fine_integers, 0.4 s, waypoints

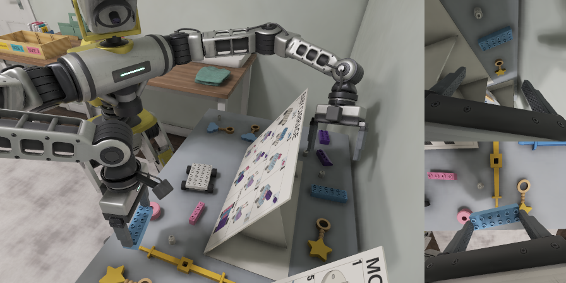R 400 -210 112, 0 0 -100, 58 -81 0, 89. L 611 262 146, 27 -50 -82, 95 -2 32, 110. Base. Camera 744 -332 574, -55 57 -61, 72 70 0
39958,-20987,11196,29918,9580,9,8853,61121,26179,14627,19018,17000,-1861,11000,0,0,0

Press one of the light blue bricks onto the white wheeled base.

39965,-21002,11194,29915,9611,-20,7844,63065,26681,7720,14479,19562,-4026,11000,-19,-1,1
